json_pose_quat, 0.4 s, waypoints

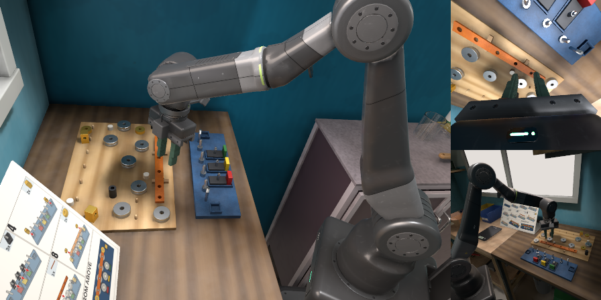R 606 14 955, 3 9 -100, -95 32 0, 31. Base. Camera 335 555 1509, 18 -75 -64, -92 -36 17
{"arm": {"position": [0.606, 0.014, 0.955], "rotation": [0.036, -0.581, 0.813, 0.028], "gripper": 0.031}, "base": [0.000, 0.000, 0.000]}

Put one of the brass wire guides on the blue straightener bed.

{"arm": {"position": [0.675, 0.162, 0.939], "rotation": [0.064, -0.708, 0.700, 0.065]}}
